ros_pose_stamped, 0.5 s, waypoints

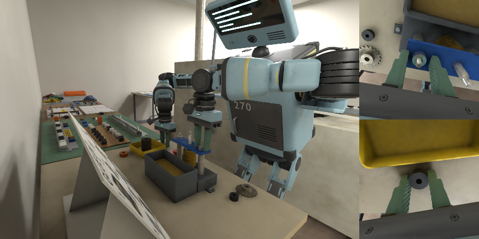R 395 -293 16, 0 0 -100, 20 -98 0, 27. L 472 59 144, 1 -2 -100, 0 -100 2, 32. Base. Camera 873 472 369, -58 -78 -24, -80 59 2
right_pose: {position: {x: 0.3954, y: -0.2928, z: 0.0157}, orientation: {x: -0.995, y: -0.101, z: 0.002, w: 0.001}}
right_gripper: {position: 0.0268}
left_pose: {position: {x: 0.4722, y: 0.0592, z: 0.1436}, orientation: {x: 1.000, y: 0.000, z: 0.003, w: 0.008}}
left_gripper: {position: 0.0319}
base: {forward: 0.0000, left: 0.0000, turn_left: 0.000}

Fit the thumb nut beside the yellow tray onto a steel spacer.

right_pose: {position: {x: 0.4121, y: -0.2435, z: 0.0712}, orientation: {x: -0.928, y: -0.371, z: 0.001, w: 0.002}}
right_gripper: {position: 0.0159}
left_pose: {position: {x: 0.4615, y: 0.1003, z: 0.1726}, orientation: {x: 1.000, y: 0.004, z: 0.006, w: 0.006}}
left_gripper: {position: 0.0364}
